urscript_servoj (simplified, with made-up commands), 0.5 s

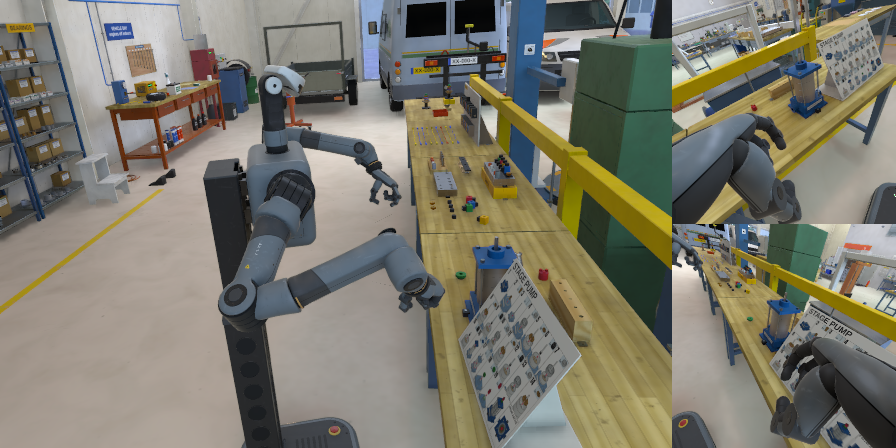R joints -36 48 41 131 100 -81 -12, 330 -382 283, -17 38 -91, 91 42 1, 11, tips 17 28 107, 26 65 108, 6 44 75, -13 40 67. L joints -31 93 21 126 111 -48 -5, 425 316 280, -22 -27 -94, -87 49 6, 26, tips 17 -19 108, 27 -78 112, 6 -44 75, -13 -40 67. Torso joints 801. Base. Camera 34 -1383 933, 11 92 -38, 99 -15 -7
right: servoj([-0.6268, 0.8425, 0.7123, 2.2881, 1.7396, -1.4184, -0.2129])
right: rq_move(227)
right: set_thumb([0.017, 0.028, 0.107])
right: set_index([0.026, 0.065, 0.108])
right: set_middle([0.006, 0.044, 0.075])
right: set_ring([-0.013, 0.040, 0.067])
left: servoj([-0.5429, 1.6145, 0.3648, 2.1941, 1.9458, -0.8360, -0.0871])
left: rq_move(186)
left: set_thumb([0.017, -0.019, 0.108])
left: set_index([0.027, -0.078, 0.112])
left: set_middle([0.006, -0.044, 0.075])
left: set_ring([-0.013, -0.040, 0.067])
set_torso([0.801])
set_base([0.000, 0.000, 0.0000])

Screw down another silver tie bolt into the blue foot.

right: servoj([-0.6263, 0.8427, 0.7098, 2.2884, 1.7381, -1.4171, -0.2123])
right: rq_move(226)
right: set_thumb([0.018, 0.027, 0.107])
right: set_index([0.025, 0.065, 0.108])
right: set_middle([0.006, 0.044, 0.074])
left: servoj([-0.0190, 1.7335, -0.2196, 2.2653, 1.5783, -0.6475, 0.4482])
left: rq_move(215)
left: set_thumb([0.017, -0.024, 0.108])
left: set_index([0.025, -0.065, 0.109])
left: set_middle([0.006, -0.043, 0.075])
set_torso([0.802])
set_base([0.000, 0.000, -0.0001])
